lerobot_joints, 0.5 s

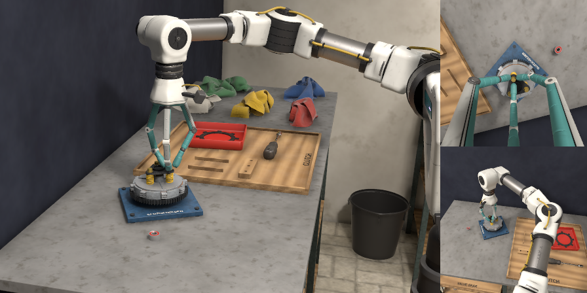R joints 111 17 -97 66 -77 92 -171, 637 7 106, 0 0 -100, 77 64 0, 15, tips 0 -14 199, 12 7 199, -12 7 199. Torso joints 257. Base. Camera 274 1241 609, 18 -92 -34, -98 -20 2
{"j1.pos": 110.5, "j2.pos": 16.6, "j3.pos": -97.4, "j4.pos": 65.9, "j5.pos": -76.8, "j6.pos": 92.0, "j7.pos": -171.1, "grip.pos": 8, "thumb_x.pos": 0.0, "thumb_y.pos": -13.8, "thumb_z.pos": 199.4, "index_x.pos": 12.1, "index_y.pos": 6.8, "index_z.pos": 199.0, "middle_x.pos": -12.0, "middle_y.pos": 7.0, "middle_z.pos": 199.4, "t1.pos": 257.3, "forward.pos": 0.0, "left.pos": 0.0, "turn_left.pos": 0.0}

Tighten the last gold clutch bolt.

{"j1.pos": 110.8, "j2.pos": 16.6, "j3.pos": -98.3, "j4.pos": 66.1, "j5.pos": -76.4, "j6.pos": 91.3, "j7.pos": -152.3, "grip.pos": 0, "thumb_x.pos": 0.0, "thumb_y.pos": -7.9, "thumb_z.pos": 199.4, "index_x.pos": 7.3, "index_y.pos": 4.0, "index_z.pos": 199.0, "middle_x.pos": -9.0, "middle_y.pos": 5.3, "middle_z.pos": 199.4, "t1.pos": 257.2, "forward.pos": 0.0, "left.pos": 0.0, "turn_left.pos": 0.0}
